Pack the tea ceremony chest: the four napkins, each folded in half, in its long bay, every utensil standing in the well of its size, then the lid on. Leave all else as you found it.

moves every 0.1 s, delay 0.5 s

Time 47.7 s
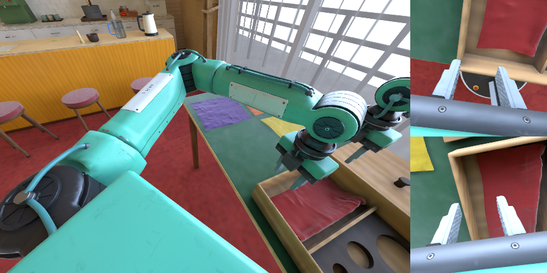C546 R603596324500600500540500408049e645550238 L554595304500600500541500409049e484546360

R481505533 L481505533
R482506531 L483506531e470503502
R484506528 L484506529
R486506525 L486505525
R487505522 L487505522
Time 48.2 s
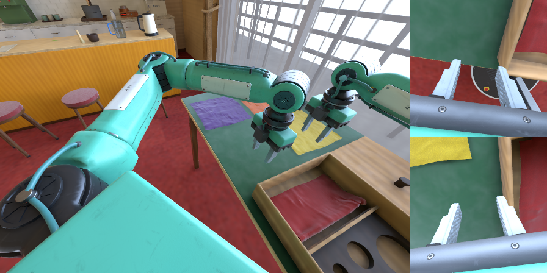C546 R592597345500600499540500408049e633549259 L543596325501600500541500409049e462549366

R488505519 L489505519
R490505517 L490505517
R492505515 L492505514
R493504512 L493504512
R494503510 L495503510
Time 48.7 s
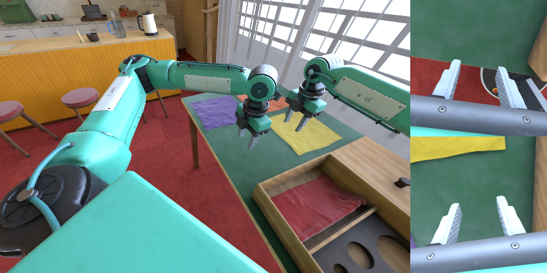C546 R583600361500600500540500408049e619551273 L534599340500600500541500409049e447551367

R495503508 L495503509
R496503507 L496503507
R496502505 L496502506
R498501503
hold
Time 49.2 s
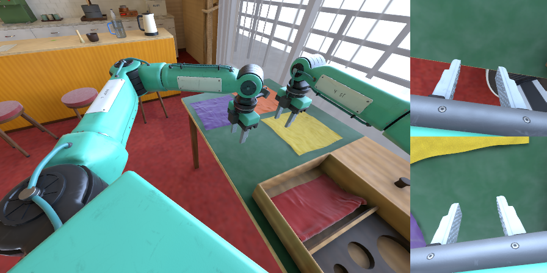C546 R578603370500600500540500408049e610552281 L529602349500600500541500409049e439554366

hold
hold
R500498498
hold
hold
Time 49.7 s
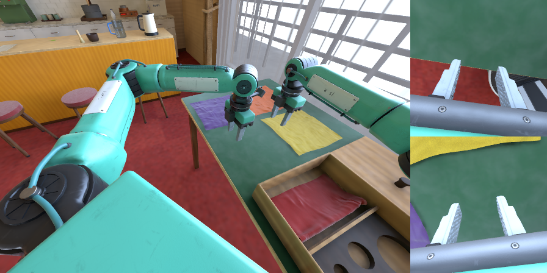C546 R576605373500600500540500408049e605553284 L528604353500600500541500409049e436555366

L501499498
hold
L501499498
hold
hold
B501502500
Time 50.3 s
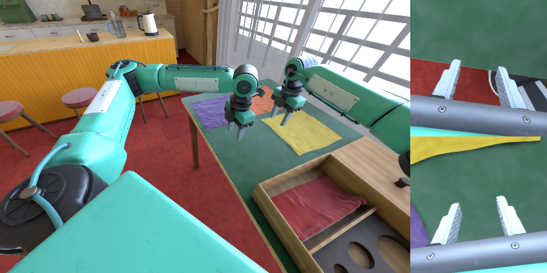C546 R576604373500600500540500408049e605553284 L528603353500600500541500409049e436555366

B506509500
B512519500
B519529500
B524537500
B529544500
B532550500
B535554500
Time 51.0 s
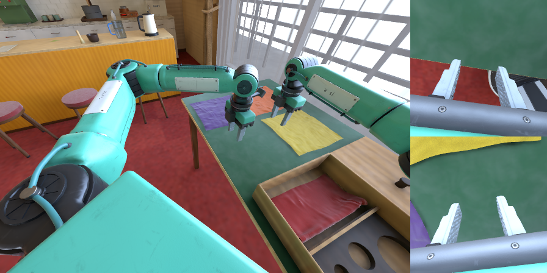C546 R576604374500600501540500408049e605553285 L528603353500600501541500409049e436555367

B536557500
B536557501
B535555501
B533551500
B530546500
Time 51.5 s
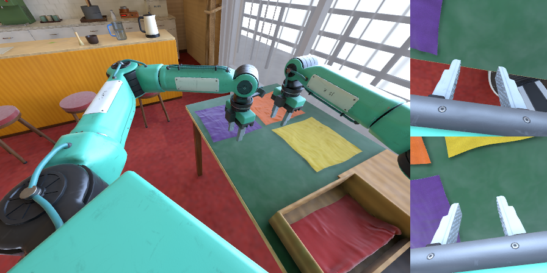C546 R576604373500600500540500408049e605553284 L528604353500600500541500409049e436555367

R501499497500500501500 B525539500
B520531500
B514522500
B507512500
hold
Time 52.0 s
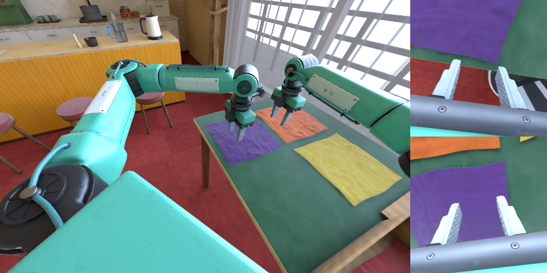C546 R576604373501600500540500408049e606553283 L528604352500600500541500409049e437555366

R501498497
hold
hold
hold
hold
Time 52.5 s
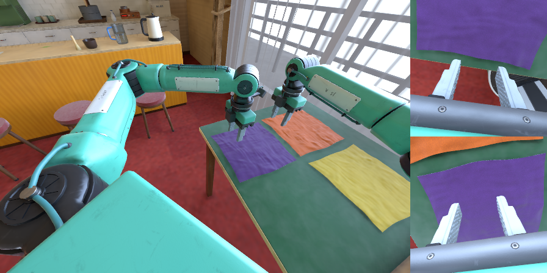C546 R577605372500600500540500408049e606553282 L528604352500600500541500409049e437555365

hold
hold
hold
hold
R500508498 L500508499
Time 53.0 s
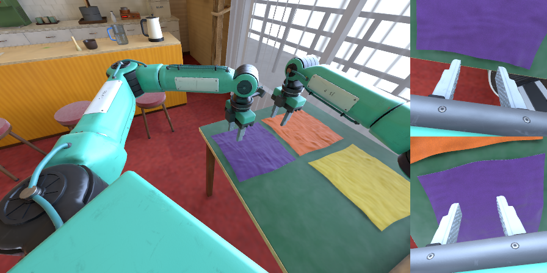C546 R576605373500600500540500408049e605553284 L528604352500600500541500409049e436555366

R501518498 L500518498
R502531498 L501531498
R502540498 L501540498
R502546497 L501545497
R502545497 L500544497e503520499
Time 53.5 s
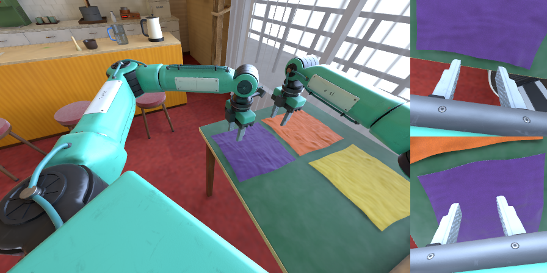C546 R576605373500600500540500408049e605553284 L528604352500600500541500409049e436555366

R502535497 L500534497e504515499
R501523497 L500523498e504511499
R501511498 L501511498e501505500
hold
hold
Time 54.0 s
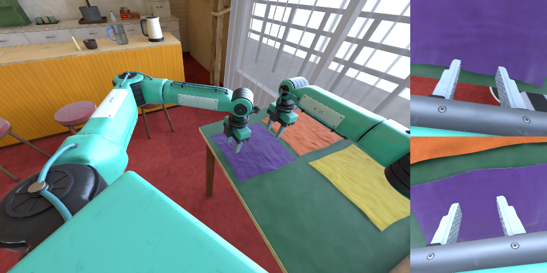C546 R577625373500600500540500408049e606562284 L528624352500600500541500409049e436564366

hold
L500499499
hold
R500499498
R501499497
hold
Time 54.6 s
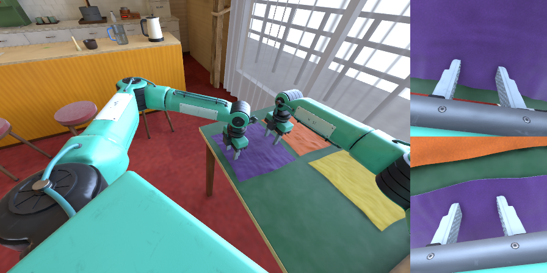C546 R577634372500600500540500408049e606568283 L528632351500600500541500409049e437568366

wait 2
R500499499
R500501499 L500501499
R500502499 L500502499
R500502498 L500502499
R500502498 L501501499
R500502498 L501501499
R500503499 L500502499
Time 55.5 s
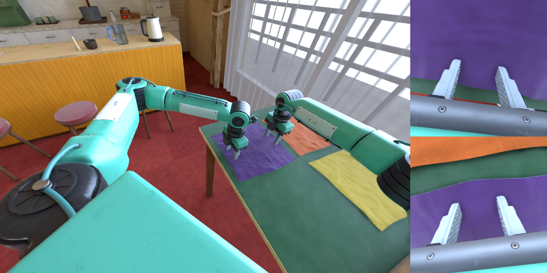C546 R578634372500600500540500408049e606568283 L528632352500600500541500409049e437568366

hold
hold
hold
R500502498500500500491 L500502499500501500492
hold
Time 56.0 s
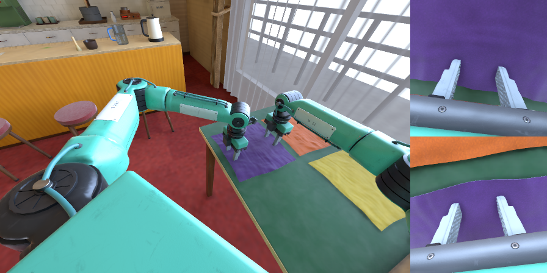C546 R578635372500600500540500408049e606569283 L528634352500600500541500409049e437569366

L500502499500500500500
hold
R501502499500500500493 L500501498500500500492
hold
hold
L500502499
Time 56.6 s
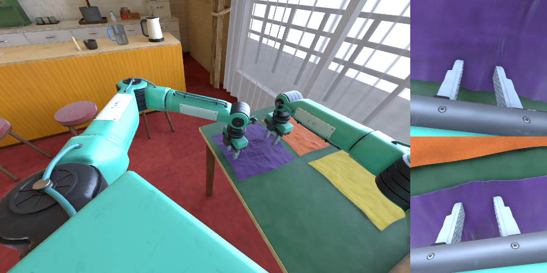C546 R578635372500600500540500408041e606569283 L528633352500600500540500408041e437569366

R501502498500500500493 L500502499500500500493
hold
hold
hold
R500502499500500500492 L500502499500500500492
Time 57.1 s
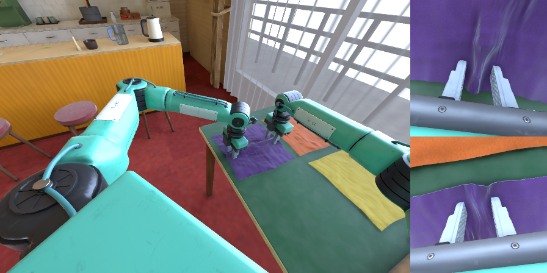C546 R578635372500600500540500408034e606569283 L528633352500600500540500408034e437569366

hold
hold
hold
R501503499500500500492 L500501499500500500493
hold
R501502498 L500502498
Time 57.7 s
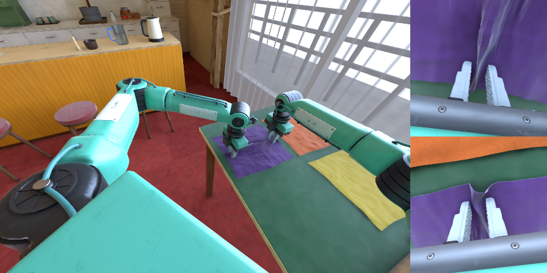C546 R578635372500600500540500408020e606569283 L528633352500600500540500409020e437569366

hold
R500502499500500500493 L500502499500500501493
R500502499500500500493 L500502499499500501493
hold
hold
L501502498500500499495
